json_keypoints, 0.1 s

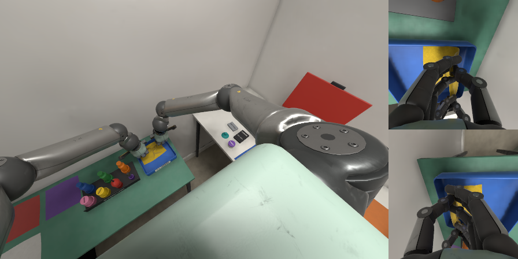R 600 -109 67, 28 10 -95, -96 -2 -29, 0, tips 0 -6 145, 23 -6 143, 0 8 149, -23 -6 144. L 590 11 63, 28 -6 -96, 96 7 28, 0, tips 0 3 145, 23 7 144, 0 -11 149, -23 3 144. Base. Camera 117 -41 807, 48 -32 -82, -55 -83 0
{"right": {"points": [565.9, -120.1, 181.2, 609.4, -108.3, 69.5, 590.3, -108.7, 63.8], "thumb": [0.0, -6.3, 144.6], "index": [23.0, -6.3, 143.4], "middle": [0.0, 8.2, 149.0], "ring": [-23.0, -5.9, 143.7]}, "left": {"points": [556.4, 18.1, 178.1, 599.6, 11.6, 65.9, 580.4, 10.3, 60.4], "thumb": [0.0, 2.5, 144.8], "index": [23.0, 6.6, 143.7], "middle": [0.0, -11.4, 148.9], "ring": [-23.0, 3.3, 144.0]}, "base": [0.0, 0.0, 0.000]}

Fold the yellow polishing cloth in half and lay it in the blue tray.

{"right": {"points": [555.5, -120.1, 175.0, 599.7, -108.8, 63.6, 580.6, -109.3, 57.7], "thumb": [0.0, 5.3, 138.5], "index": [23.0, -6.2, 143.5], "middle": [0.0, -6.5, 142.8], "ring": [-23.0, -6.0, 143.7]}, "left": {"points": [546.2, 16.4, 172.1, 589.9, 11.1, 60.0, 570.7, 9.7, 54.4], "thumb": [0.0, -9.8, 138.3], "index": [23.0, 6.9, 143.3], "middle": [0.0, 3.3, 143.2], "ring": [-23.0, 3.8, 143.3]}, "base": [-0.1, 0.0, 0.000]}
